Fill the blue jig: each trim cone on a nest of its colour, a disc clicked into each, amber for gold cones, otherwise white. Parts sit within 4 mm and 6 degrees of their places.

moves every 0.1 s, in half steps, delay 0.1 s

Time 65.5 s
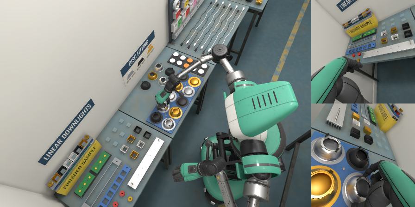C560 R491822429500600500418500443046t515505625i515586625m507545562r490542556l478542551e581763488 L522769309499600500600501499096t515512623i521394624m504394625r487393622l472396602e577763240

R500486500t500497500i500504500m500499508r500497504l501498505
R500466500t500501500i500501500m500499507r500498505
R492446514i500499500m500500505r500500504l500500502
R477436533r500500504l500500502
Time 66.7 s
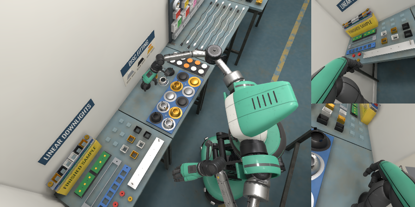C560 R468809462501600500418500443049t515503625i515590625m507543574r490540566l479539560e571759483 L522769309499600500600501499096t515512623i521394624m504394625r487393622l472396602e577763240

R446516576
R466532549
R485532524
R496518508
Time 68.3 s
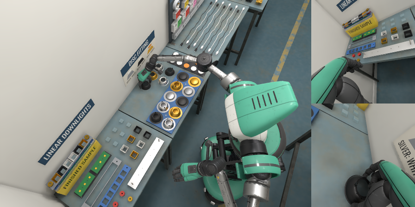C560 R458825476500600500418500443045t515505625i515585625m507543574r490540566l479539560e557768475 L522769309499600500600501499096t515512623i521394624m504394625r487393622l472396602e577763240

R500502500t500508500i501491500m500500498r500500497l500500498
Rt500512500i501488500m500500497l500500497
R500498500m500500497r500500497l501500497
R504480498500498500500t500513499i500488499m500500497r500500497l501501497e502482502
R510458494500494500500t501512500i501489499m500500497r500500497e510474506
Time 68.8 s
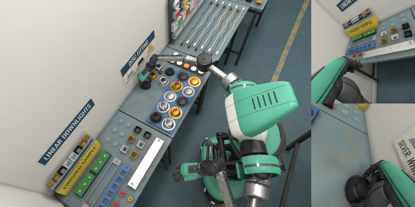C560 R458825476500600500418500443043t515506625i515583626m507544571r490540563l479539557e557768475 L522769309499600500600501499096t515512623i521394624m504394625r487393622l472396602e577763240

R537444479500488500500t501512500i501488499m500500497r500500497l500500498
R567452462500484500500m500500497r500500497l500500498
R590470451498482500500
R598488445498480500500m500500497r500501497l500501498
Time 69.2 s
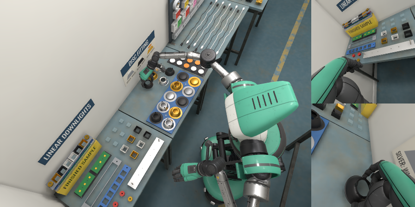C560 R465816472500600501422500437041t515507625i515582625m507544567r490540560l479540554e565763481 L522769309499600500600501499096t515512623i521394624m504394625r487393622l472396602e578762240

R600498443498480498500
R602498441498480498500
R602498441498482498500m500501498r499501499l500501499
R602498443500482500500
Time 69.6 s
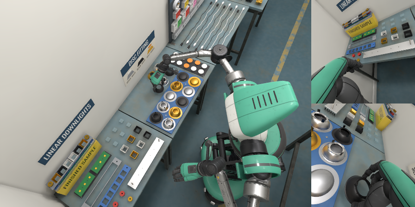C560 R485815460500600500431500427041t515507625i515582625m507544565r490541557l479541552e583765489 L522769309499600500600501499096t515512623i521394624m504394625r487393622l472396602e578762240

R602500443500480500500
R602500443498480498500r500501499l500501499
R602500443498482498500e568522502
R596500445498482498500e564524498
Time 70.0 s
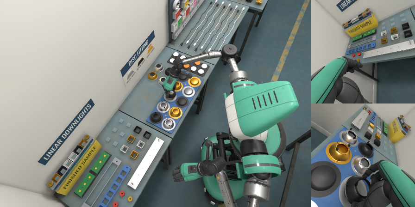C560 R506815449499600501441500419041t515507625i515581625m507545563r490542557l478542551e599768492 L522769309499600500600501499096t515512623i521394624m504394625r487393622l472396602e578762240

R577506456498486498500e550522498
R553510470498492498500
R528512485500496498500
hold
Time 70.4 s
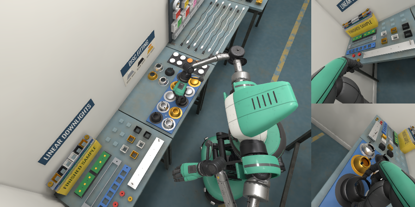C560 R522816440500600500449500414041t515507625i515581625m507545563r490542556l478542551e610772492 L523769309499600500600501499096t515512623i521394624m504394625r487393622l472396602e577763240

R500500498
hold
R500500500
R500510500
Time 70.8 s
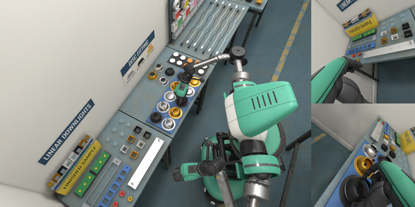C560 R523817439500600500450500413041t515507625i515581625m507545563r490542556l478542551e610772492 L522769309499600500600501499096t515512623i521394624m504394625r487393622l472396602e577763240

R500520500
R498524500
R500522500t500508500i501492500
R500516498t500503500i500497500
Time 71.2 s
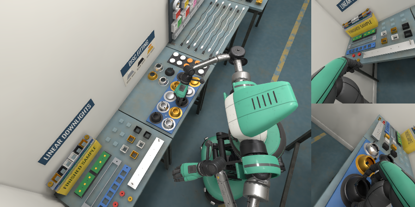C560 R523820439500600500450501413041t515507625i515581625m507545563r490542556l478542551e610772492 L522769309499600500600501499096t515512623i521394624m504394625r487393622l472396602e577763240

Rt500499500i500501500
Rt500498500
R500500502t500498500i500501500
Rt500497500i500501500
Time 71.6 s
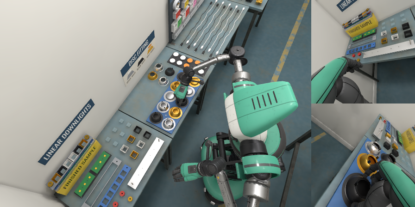C560 R523822439500600500450500413044t515506625i515584626m507545563r490542556l478542551e610772492 L522769309499600500600501499096t515512623i521394624m504394625r487393622l472396602e577763240

Rt500496500i500503500
R500496500i500503500
R500478500500504500500t500499500
R498456504500508500500t500501500i500504500m500499504r500500503l501498502
R485440522500514500500t500502500i500503500m500500506r500499504l500499502
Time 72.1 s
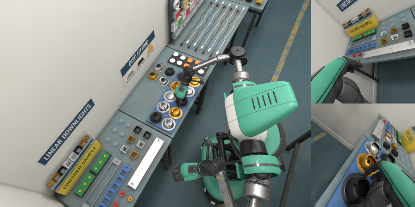C560 R523821439500600500449500414049t515502625i515587626m507545563r490542556l478542551e610772492 L522769309499600500600501499096t515512623i521394624m504394625r487393622l472396602e577763240

R469436543500518500500m500500506r500497504l500499504
R450458566500520500500m500500506r500499505l500499503
R439484584500520500500m500499505l501497504
R435498592500522500500r500500504l501498503
